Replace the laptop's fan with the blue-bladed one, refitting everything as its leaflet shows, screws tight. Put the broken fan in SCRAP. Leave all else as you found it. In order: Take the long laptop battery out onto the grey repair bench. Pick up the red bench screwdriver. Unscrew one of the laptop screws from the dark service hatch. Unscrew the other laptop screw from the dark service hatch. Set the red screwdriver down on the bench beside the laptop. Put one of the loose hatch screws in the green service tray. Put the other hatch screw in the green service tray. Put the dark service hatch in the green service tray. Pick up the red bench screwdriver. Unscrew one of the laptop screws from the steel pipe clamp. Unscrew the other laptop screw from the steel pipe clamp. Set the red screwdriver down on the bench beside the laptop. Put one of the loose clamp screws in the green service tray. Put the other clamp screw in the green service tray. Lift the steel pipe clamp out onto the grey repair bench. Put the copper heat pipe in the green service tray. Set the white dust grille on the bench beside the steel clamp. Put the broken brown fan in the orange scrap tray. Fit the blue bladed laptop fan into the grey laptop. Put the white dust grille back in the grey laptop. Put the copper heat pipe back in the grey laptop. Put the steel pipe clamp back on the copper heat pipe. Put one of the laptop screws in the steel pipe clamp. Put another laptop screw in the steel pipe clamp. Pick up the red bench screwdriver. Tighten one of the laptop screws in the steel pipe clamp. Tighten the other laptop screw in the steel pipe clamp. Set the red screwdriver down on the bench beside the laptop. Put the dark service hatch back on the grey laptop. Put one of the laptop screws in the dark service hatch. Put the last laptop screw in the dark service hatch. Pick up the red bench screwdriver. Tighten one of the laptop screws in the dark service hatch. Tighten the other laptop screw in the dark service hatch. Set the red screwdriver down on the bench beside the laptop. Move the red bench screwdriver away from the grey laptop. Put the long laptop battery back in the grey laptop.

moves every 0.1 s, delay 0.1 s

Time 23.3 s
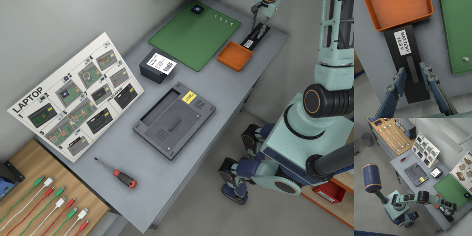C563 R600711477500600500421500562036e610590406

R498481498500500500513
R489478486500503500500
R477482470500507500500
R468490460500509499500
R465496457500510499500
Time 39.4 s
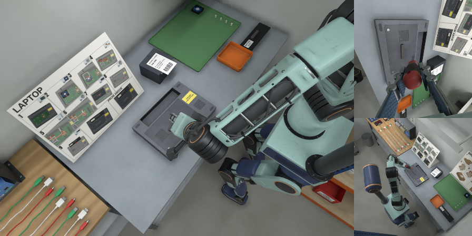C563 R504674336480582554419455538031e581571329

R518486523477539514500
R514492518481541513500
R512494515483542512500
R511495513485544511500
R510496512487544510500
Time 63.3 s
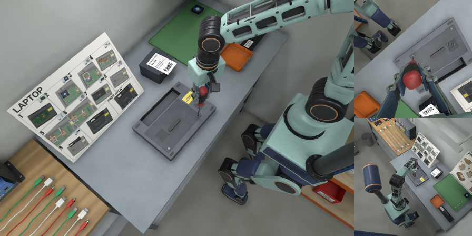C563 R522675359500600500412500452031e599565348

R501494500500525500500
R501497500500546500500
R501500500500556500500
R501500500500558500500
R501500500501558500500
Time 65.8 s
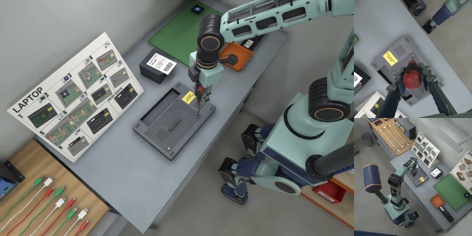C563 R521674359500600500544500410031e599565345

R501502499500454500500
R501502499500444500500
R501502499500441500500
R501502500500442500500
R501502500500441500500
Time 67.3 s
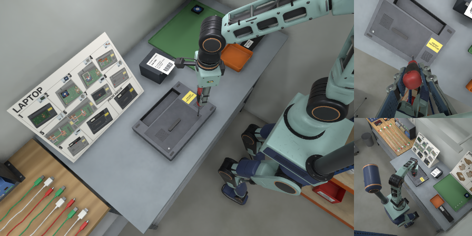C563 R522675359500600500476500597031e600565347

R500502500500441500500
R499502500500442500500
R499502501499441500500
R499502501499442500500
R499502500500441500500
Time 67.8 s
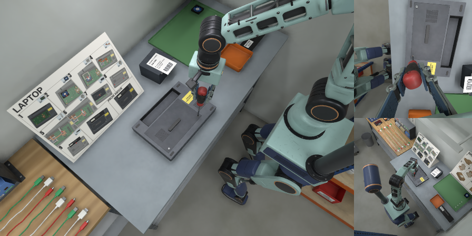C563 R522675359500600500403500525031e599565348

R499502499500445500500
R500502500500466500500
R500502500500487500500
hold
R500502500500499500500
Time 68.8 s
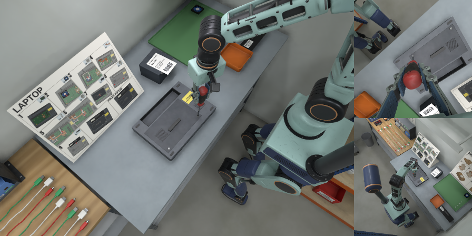C563 R522675359500600500412500453031e600565348

R501497500500546500500
R501500500500555500500
R501500500500557500500
R501500500500557500500
R501500499500557500500
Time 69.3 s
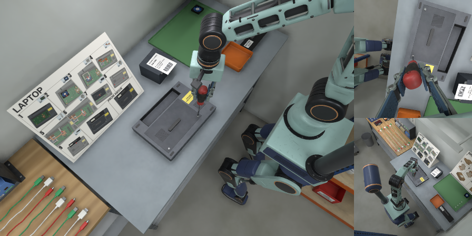C563 R522673359500600500404500529031e600564347

R501500499500557500500
R500500499500557500500
R500500499500557500500
R500499499500557500500
R500499499500557500500
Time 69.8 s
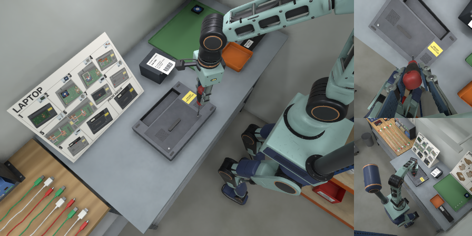C563 R522673359500600500481500598031e601564347

R500500499500557500500
R499500499500557500500
R499500499500557500500
R499500499500557500500
R499500499500558500500
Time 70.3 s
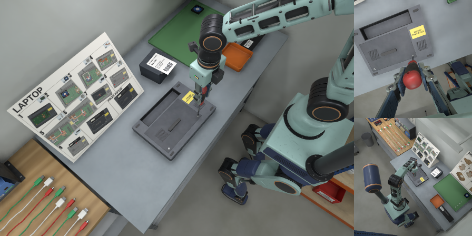C563 R522673358500600500577500564031e600564346

R499499500500558500500
R499499500501558500500
R499500501501558500500
R499500501500558500500
R499500501500558500500
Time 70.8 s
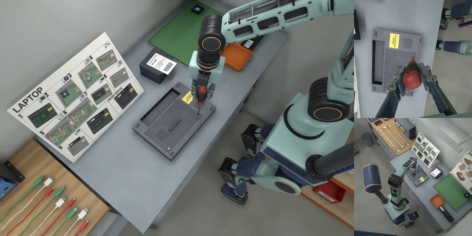C563 R522673358500600500592500461031e600564346

R499501501500553500500
R500504500501533500500
R501506500500508500500
R500505500500477500500
R500502499500454500500
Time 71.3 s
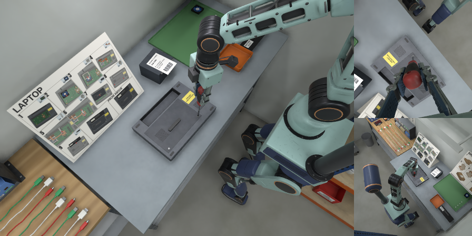C563 R521675359500600500544500410031e599565346

R501501499500445500500
R501501499500442500500
R501501500499442500500
R501501500500442499500
R501501500500442500500
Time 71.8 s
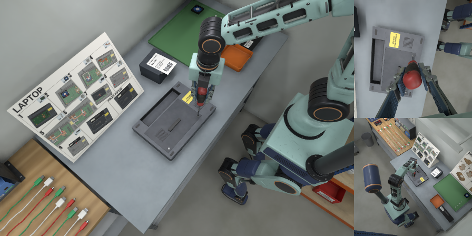C563 R522675358500600500599500486031e599565346

R501501500500442500500
R501501501500442500500
R501501501500442500500
R501501501500442500500
R501501501500443499500
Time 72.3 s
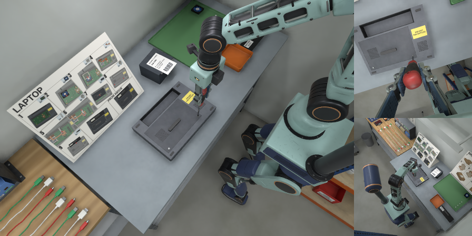C563 R522675359499600500558500582031e600564347

R500501501500443499500
R500501501500443500500
R500501501500443500500
R500501501500442500500
R499501501500442500500
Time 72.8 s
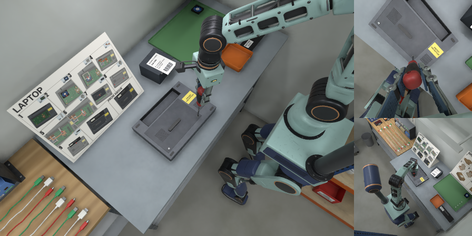C563 R522675359500600500456500590031e600565347

R499501501500443500500
R499501500500443500500
R499501500500443500500
R499501500500442500500
R499501500500446500500
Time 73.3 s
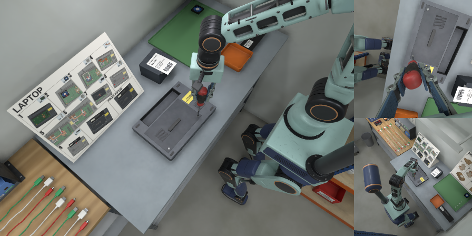C563 R522675359500600500400500503031e600565348

R500501500500467500500
R500501500500488500500
hold
hold
R500497500
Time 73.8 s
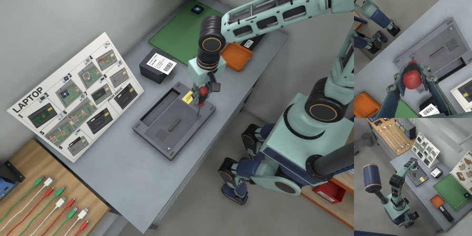C563 R522675359500600500412500453031e600565349

R500493500500504500500
R498491499500523500500
R497493497500543500500
R495496493500552500500
R493497490500554500500
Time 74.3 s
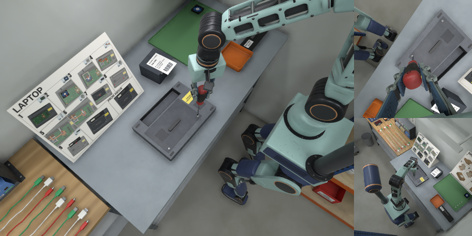C563 R521672359500600500401500484031e600564348

R491498488500553500500
R488498485500553500500
R486498482500553500500
R485499480500553500500
R484500479500554500500
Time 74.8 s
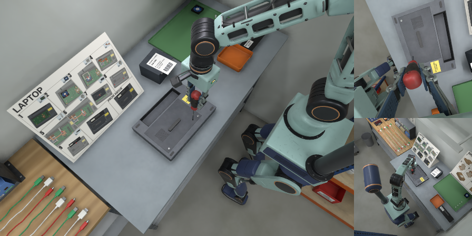C563 R516670351500600500434500575031e596565348

R482500478500554501500
R481500478500554501500
R482500478500554501500e483505491
R481500478500554500500
R482501478500553500500
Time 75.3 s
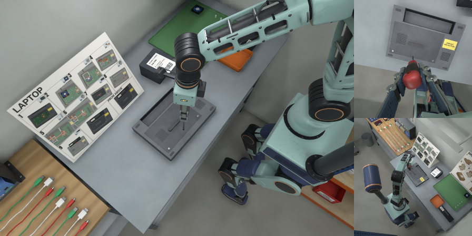C563 R506671340500600500529500596031e587568345

R482501479500555501500
R483501480500554501500
R484501482500554501500
R486502484500554501500
R488502487500554501500
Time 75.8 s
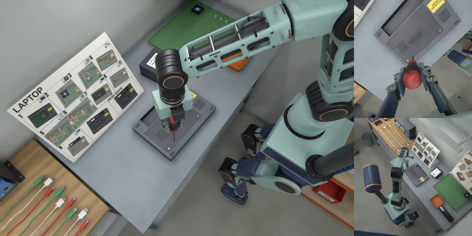C563 R496671328500600500596500526031e578571340

R490502489500554501500
R493503493500553500500
R495503496500550500500
R498503498500531501500
R499500500500511501500
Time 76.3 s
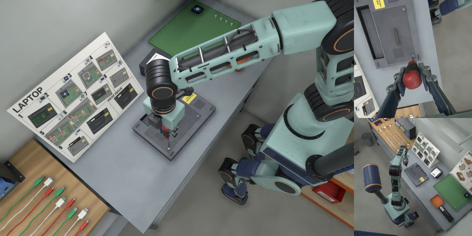C563 R492673323500600500575499434031e574574334

R500499500
hold
hold
R501501500
R502503499
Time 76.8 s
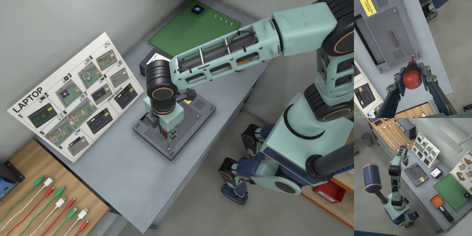C563 R491673323499600500568500427031e574574334

R501506499
R501507500501497499500
R500505500500477499500
R501502499500454500500
R501502500500444500500
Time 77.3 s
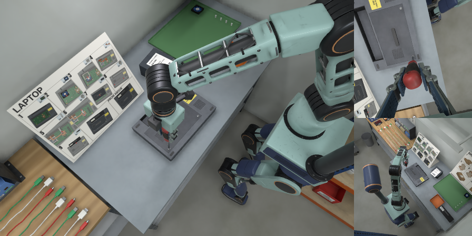C563 R492675323500600500583500444031e573574334

R501502500499441499500
R501502501499442499500
R501502501500443499500
R501502501500442500500
R501502501500442499500
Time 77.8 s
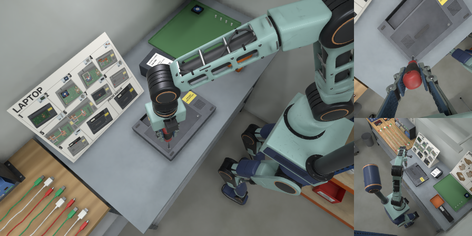C563 R493675323500600500588500547031e573574339

R500502502500442499500
R500502502500442499500
R500502502500442499500
R500502502500441500500
R500502502500441500500
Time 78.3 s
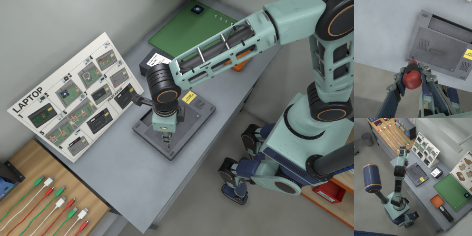C563 R493675323500600500499500600031e572574344

R499502502500442500500
R499502502500443499500
R499502502500442500500
R499502502500442500500
R498502501500442500500
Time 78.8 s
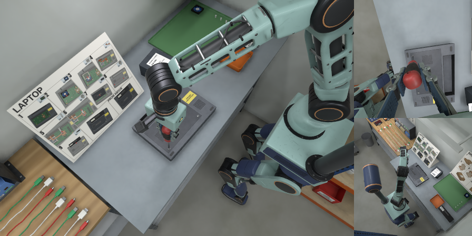C563 R493675324500600500411500546031e571576350

R498502501500442499500
R498502501500441500500
R499502501499442500500
R499502501499446500500e495507518
R499502500500466500500
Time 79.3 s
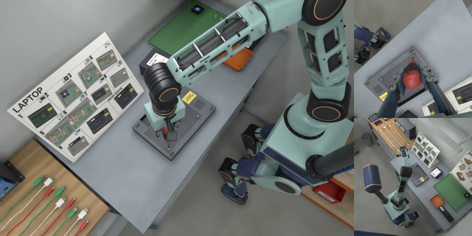C563 R492675324500600500417500444031e569578357

R499502500500488500500
hold
hold
R500498501
R501495501500504500500
R501494501500524500500
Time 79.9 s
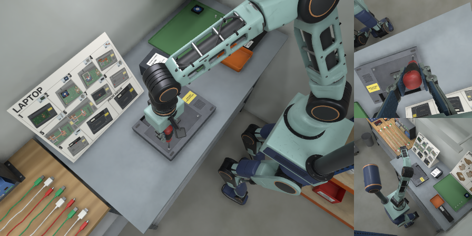C563 R492675324500600500430500429031e568579360

R501497500500545501500
R501499499500556501500
R502500500500557500500
R501500500500557500500
R501500500500557500500
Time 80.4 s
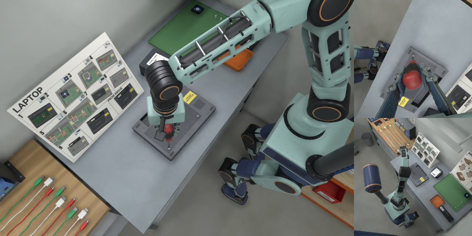C563 R493673324500600500400500499031e571576354

R501499500501558500500
R501499499501558500500
R500500499500557500500
R500500499500557501500
R500500499500557501500
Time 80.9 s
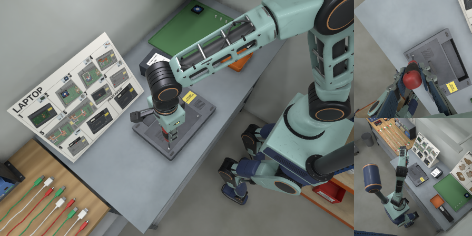C563 R493674323500600500452500588031e572575347

R500500499500557500500
R500500499500557500500
R499499499500557500500
R499499499500558500500
R499500499500558500500
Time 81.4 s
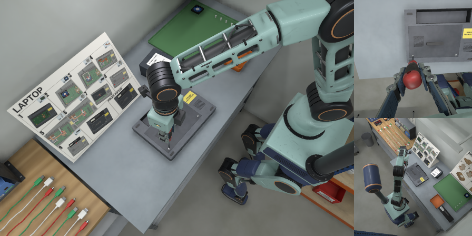C563 R493674323500600500554500584031e573574342

R499500500501557501500
R499499500501557501500
R500499500500558500500
R499500500500558500500
R499501500500557500500
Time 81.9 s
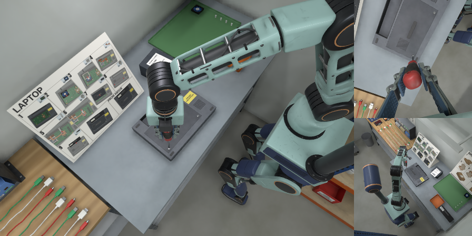C563 R492673323500600500600500490031e574574337

R499501501501553500500
R500503501501534500500
R500506500500508500500
R501505500500478500500
R501502499500454500500
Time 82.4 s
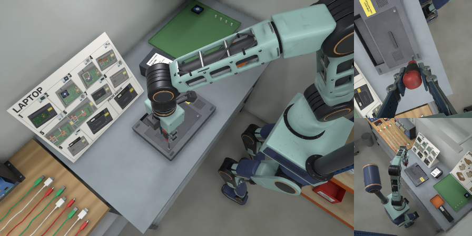C563 R492675323500600500570500428031e574574333

R501502500500444499500
R501502500500443499500
R501502501499441499500
R501502501500442499500
R501502501500441499500
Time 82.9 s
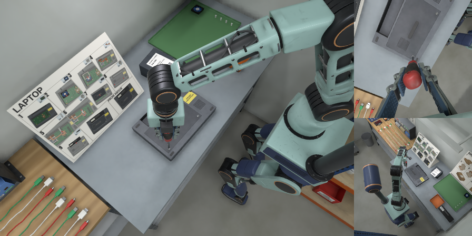C563 R493675323499600500599501517031e574574338

R501502501500441499500
R501502501500442499500
R501502501500442499500
R500502501500442499500
R500502501500442499500e496503515
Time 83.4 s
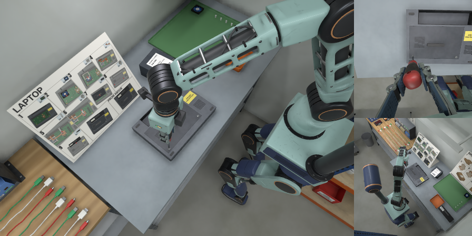C563 R493675323499600500531500595031e573574343

R500502501500442499500
R500502502499442499500
R500502502499442499500
R500502501500441500500
R499502500500441500500
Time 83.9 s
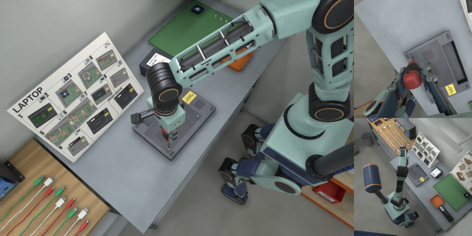C563 R493675324500600500431500572031e571575350

R499502501500441499500
R499502501500442499500
R499502500500442499500
R499502500500442499500
R499502500499446499500
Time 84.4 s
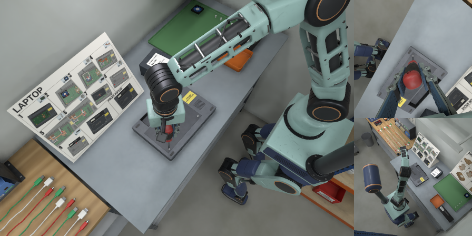C563 R492675324500600501404500472031e569578356

R500502501499466500500
R500502501499487500500
R500502500
hold
R500501500
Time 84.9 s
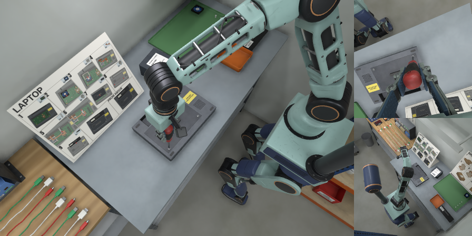C563 R492675324500600500430500428031e568579360

R500498500
R500495500500504500500
R500494500500524500500
R501497500500546500500
R501499500500556500500
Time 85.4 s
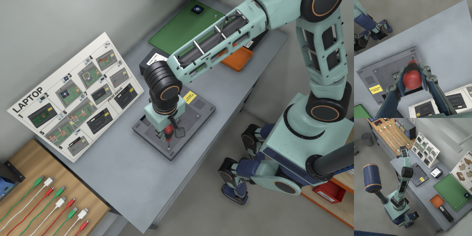C563 R492674324500600500421500439031e569578359

R501500500500556500500
R501500500501558500500
R501500500501557500500
R501499499500558500500
R501499499500557501500
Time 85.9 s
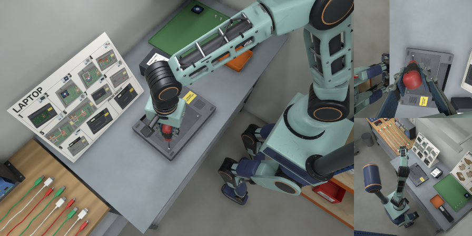C563 R493674324500600500409500541031e571576351

R501500500501557500500
R500500499500557500500
R499500499500558501500
R500500499500558501500
R500499499500558500500
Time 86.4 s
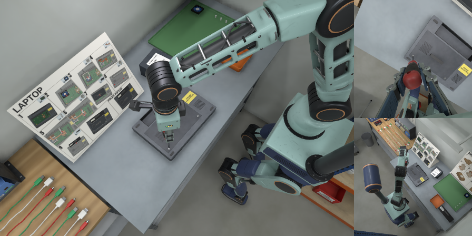C563 R493673323500600500493500600031e573574345

R500499499500557500500
R499500499501557500500
R499500499501557500500
R499500500500558501500
R499500500500558501500
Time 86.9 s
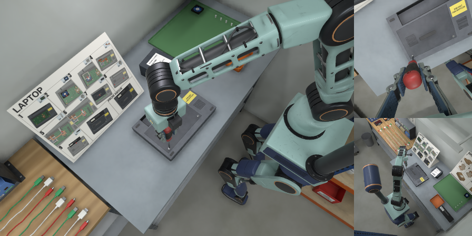C563 R493673323500600500584500554031e573574340

R500499500500557500500
R499500500500558500500
R499500501501557500500
R499500501501553500500
R500504500500533500500
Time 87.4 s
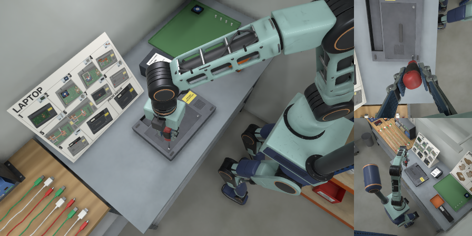C563 R492673323500600500587500450031e574574335

R500507501500507500500
R500505500500478500500
R501502499500455500500
R501502499500444499500
R501502500500441499500
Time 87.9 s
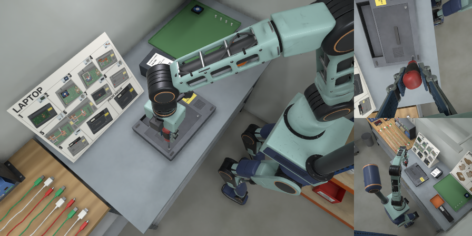C563 R492675323499600501588501453031e574574335

R501502500499442499500
R501502501499441499500
R501502501500441499500e497501514
R501502500500442499500
R501502501499441499500
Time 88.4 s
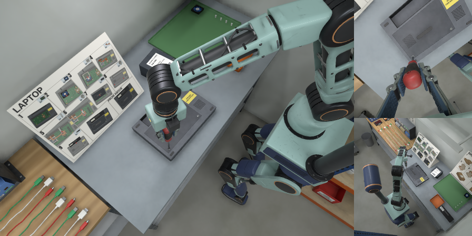C563 R493675323499600501582500557031e573574340

R501502501499442499500
R501502501500442499500
R500502501500441499500
R500502502500441499500
R500502502500442499500
